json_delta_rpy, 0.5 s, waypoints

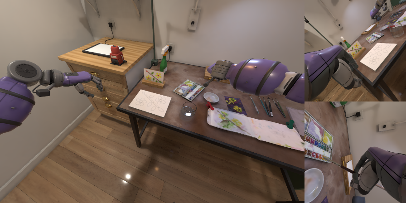R 588 -551 160, 3 -70 -71, 99 -10 14, 0, tips 18 37 106, 19 54 108, 6 45 63, -10 43 56. L 619 131 190, 13 -25 -96, -45 85 -28, 32, tips 15 -23 124, 21 -70 126, 4 -70 125, -13 -71 122. Base. Camera 176 -23 523, 66 -19 -72, -28 -96 0

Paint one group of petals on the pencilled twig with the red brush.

{"right": {"position": {"x": 38.8, "y": -73.9, "z": -60.0}, "rotation": {"roll": 3.5, "pitch": -11.4, "yaw": -8.0}, "thumb": {"thumb_x": 0.3, "thumb_y": 11.0, "thumb_z": -5.2}, "index": {"index_x": 2.8, "index_y": -13.0, "index_z": -9.9}, "ring": {"ring_x": 0.0, "ring_y": 0.0, "ring_z": -0.1}}, "left": {"position": {"x": 0.1, "y": 0.1, "z": -0.1}, "thumb": {"thumb_x": 0.0, "thumb_y": -0.2, "thumb_z": 0.0}, "middle": {"middle_x": 0.0, "middle_y": -0.1, "middle_z": 0.0}, "ring": {"ring_x": -0.1, "ring_y": 0.1, "ring_z": 0.0}}}
